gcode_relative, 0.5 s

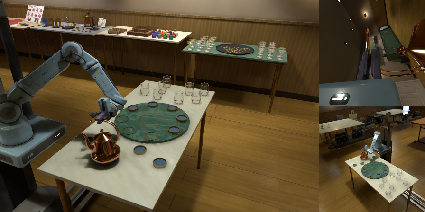R 508 98 226, 11 -99 -1, 13 2 -99, 6. Base. Camera 1135 -706 827, -34 82 -47, 92 38 0

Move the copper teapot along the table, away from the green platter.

G91 G1 X-0.9 Y-0.8 Z-20.7 A-1.0 B1.9 C-0.5 S0.0
